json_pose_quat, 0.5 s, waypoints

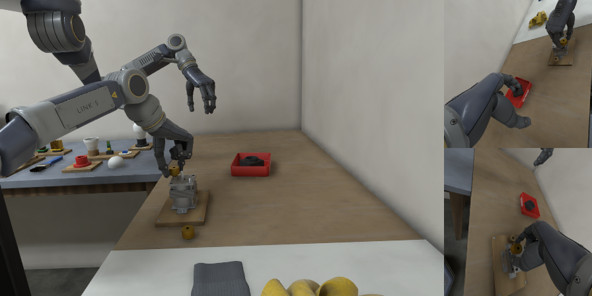R 358 210 97, 0 -1 -100, 33 94 -1, 17, tips 15 25 124, 16 69 126, 7 43 69, -10 41 61, -22 40 54. L 321 500 206, 0 0 -100, -88 48 0, 74, tips 15 -2 124, 24 -92 126, 6 -91 126, -10 -40 66, -21 -39 59. Base. Camera 692 -389 326, -31 91 -26, 95 30 -6
{"right": {"position": [0.358, 0.210, 0.097], "rotation": [0.000, 0.168, 0.986, -0.006], "gripper": 0.017, "thumb": [0.015, 0.025, 0.124], "index": [0.016, 0.069, 0.126], "middle": [0.007, 0.043, 0.069], "ring": [-0.010, 0.041, 0.061], "little": [-0.022, 0.040, 0.054]}, "left": {"position": [0.321, 0.500, 0.206], "rotation": [0.001, -0.509, 0.861, -0.001], "gripper": 0.074, "thumb": [0.015, -0.002, 0.124], "index": [0.024, -0.092, 0.126], "middle": [0.006, -0.091, 0.126], "ring": [-0.010, -0.040, 0.066], "little": [-0.021, -0.039, 0.059]}, "base": [0.000, 0.000, 0.000]}

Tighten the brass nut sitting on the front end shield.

{"right": {"position": [0.359, 0.210, 0.097], "rotation": [-0.002, -0.324, 0.946, -0.003], "gripper": 0.009, "thumb": [0.015, 0.029, 0.124], "index": [0.015, 0.063, 0.126], "middle": [0.007, 0.043, 0.074], "ring": [-0.010, 0.041, 0.066], "little": [-0.021, 0.040, 0.060]}, "left": {"position": [0.322, 0.500, 0.206], "middle": [0.006, -0.092, 0.126]}}
